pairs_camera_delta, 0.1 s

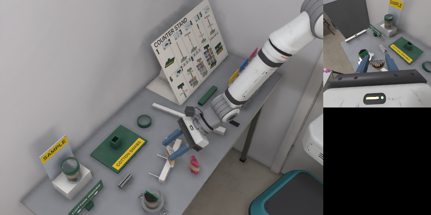R 26 135 1076, -75 60 28, -34 -71 62, 48. Camera 1827, -1 -66 -75

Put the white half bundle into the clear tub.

position x=-16 y=+23 z=-18 rotation rx=-0.4 ry=-6.6 rz=-7.4 grip=-6
